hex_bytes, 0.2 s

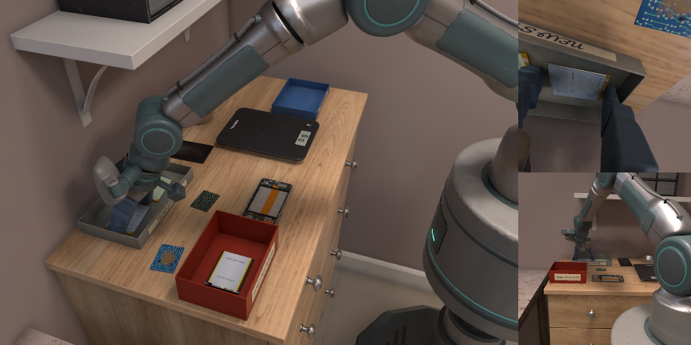R -264 610 579, -43 90 0, -27 -13 -95, 82. Camera 1479, 0 64 77, 100 0 0

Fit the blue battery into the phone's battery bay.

7FC8048017F680582638C
